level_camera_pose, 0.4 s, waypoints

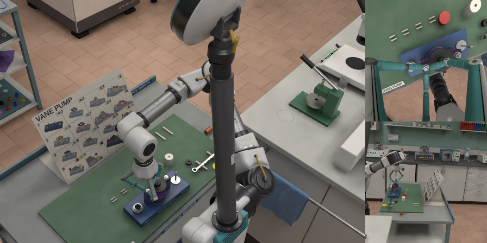R -63 1278 882, 6 100 6, 99 -5 -10, 16, tips 0 -14 168, 13 8 168, -12 7 167. Camera 1375, 3 72 70, 100 -5 0
R484819471506600506599495490016t500500500i500500500m500500500

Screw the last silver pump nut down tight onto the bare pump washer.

R484820471506600506558491581016m500499500
